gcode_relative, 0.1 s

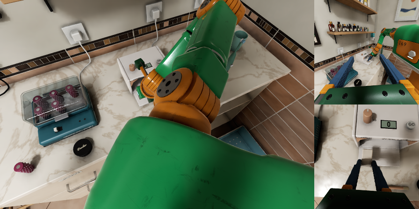R 228 -362 875, 32 -32 -89, -73 -68 -1, 33. L 348 81 1152, -16 -98 -7, -98 15 13, 80. Camera 73 -63 1400, 16 -45 -88, -94 -33 0

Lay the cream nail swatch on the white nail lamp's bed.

T1 G91 G1 X-4.1 Y-4.9 Z0.1 A0.0 B0.0 C0.0 S23.3
